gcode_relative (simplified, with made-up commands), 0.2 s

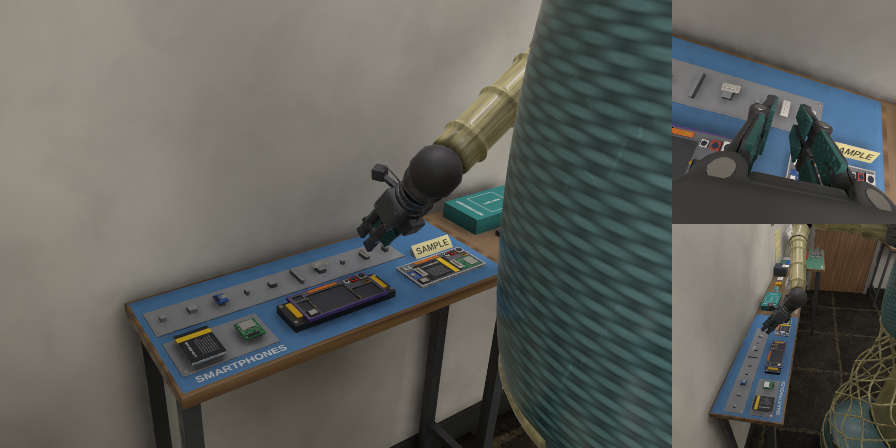R 581 -329 78, 60 -20 -78, -32 -95 0, 27. Camera -2 550 636, 54 -70 -46, -78 -62 2

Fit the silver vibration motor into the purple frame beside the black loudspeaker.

G91 G1 X15.6 Y-36.7 Z-7.4
